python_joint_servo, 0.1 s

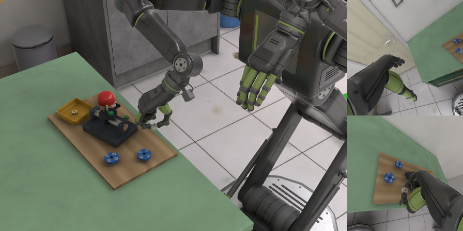R joints 102 33 -115 125 -123 91 -54, 431 -144 892, 0 -1 -100, 86 -51 1, 6, tips 18 32 106, 19 61 108, 6 45 65, -10 42 57, -21 42 52. L joints 125 54 -76 122 95 -100 68, 378 190 1184, 0 0 -100, -100 0 0, 96, tips 15 12 123, 21 -106 124, 4 -106 125, -13 -107 122, -28 -104 102. Torso joints 382. Base. Camera 1082 761 1847, -48 -60 -63, -76 65 -3
right.servo_j([1.781, 0.580, -2.001, 2.183, -2.155, 1.586, -0.942])
right.gripper.move(0.006)
right.move_thumb(0.018, 0.032, 0.106)
right.move_index(0.019, 0.061, 0.108)
right.move_middle(0.006, 0.045, 0.065)
right.move_ring(-0.010, 0.042, 0.057)
right.move_little(-0.021, 0.042, 0.052)
left.servo_j([2.176, 0.940, -1.335, 2.124, 1.655, -1.753, 1.190])
left.gripper.move(0.096)
left.move_thumb(0.015, 0.012, 0.123)
left.move_index(0.021, -0.106, 0.124)
left.move_middle(0.004, -0.106, 0.125)
left.move_ring(-0.013, -0.107, 0.122)
left.move_little(-0.028, -0.104, 0.102)
torso.move(0.382)
base.move(0.000, 0.000, 0.000)

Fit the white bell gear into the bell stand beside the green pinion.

right.servo_j([1.868, 0.772, -2.029, 2.222, -2.206, 1.399, -1.271])
right.gripper.move(0.000)
right.move_thumb(0.018, 0.034, 0.105)
right.move_index(0.019, 0.057, 0.106)
